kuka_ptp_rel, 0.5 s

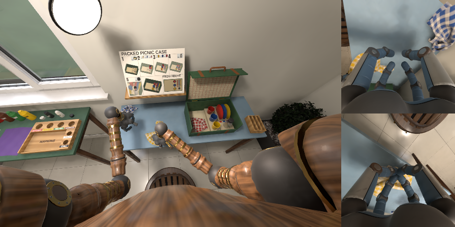R joints -90 -8 47 108 7 -99 -35, 422 28 71, 3 6 -100, 19 98 6, 4, tips 0 -13 174, 9 -3 171, -3 10 172, -11 0 173. L joints 37 2 -29 109 11 -99 -119, 590 263 140, 21 -14 -97, 42 91 -4, 35, tips 0 28 179, 27 0 178, 0 -27 179, -27 0 179. Torso joints 555. Base. Camera 103 -8 1006, 53 -7 -84, -13 -99 0

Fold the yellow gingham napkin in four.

R: PTP_REL {A1 -0.03, A2 -0.75, A3 -0.54, A4 0.51, A5 0.29, A6 0.33, A7 0.91}
R: GRIP(0.0)
L: PTP_REL {A1 -0.14, A2 -0.14, A3 -0.06, A4 0.08, A5 -0.18, A6 0.06, A7 0.66}
L: GRIP(35.8)
